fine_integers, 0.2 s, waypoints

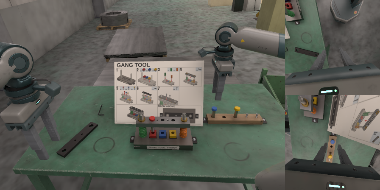R 648 -269 1014, 0 0 -100, 94 -34 0, 45. L 486 378 1088, 0 1 -100, -94 34 0, 57. Base. Camera 45 193 1485, 82 -18 -54, -26 -96 -7
64819,-26910,101389,25697,18050,30,4487,48575,37801,108806,-18063,25674,70,5732,0,0,0

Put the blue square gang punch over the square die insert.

64848,-27160,98482,25782,17943,34,4487,48567,37815,108793,-18066,25676,63,5732,5,-8,2
